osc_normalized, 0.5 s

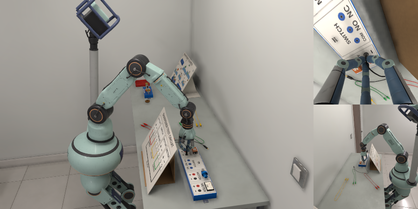R 444 -186 79, -1 2 -100, -51 86 3, 5, tips 0 -9 146, 10 5 147, -10 5 147. Base. Camera 150 -1453 1054, 9 88 -47, 99 -13 -4

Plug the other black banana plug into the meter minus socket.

[0.000, 0.000, 0.000, 0.000, 0.000, 0.000, 0.76, 0.000, -0.046, 0.000, 0.022, 0.015, -0.001, -0.028, 0.009, -0.001, 0.000, 0.000, 0.000]
